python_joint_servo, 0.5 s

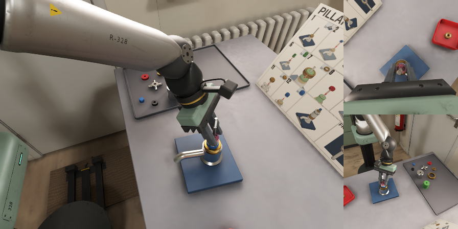R joints 19 42 30 91 -58 46 -93, 676 -59 123, 31 -31 -90, -71 -70 0, 26. Torso joints 482. Base. Camera 527 -292 530, 13 63 -76, 95 -31 -9
arm.servo_j([0.337, 0.737, 0.521, 1.593, -1.014, 0.811, -1.630])
arm.gripper.move(0.026)
torso.move(0.482)
base.move(0.000, 0.000, 0.000)

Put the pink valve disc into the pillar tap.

arm.servo_j([0.337, 0.738, 0.520, 1.595, -1.015, 0.809, -1.627])
arm.gripper.move(0.044)
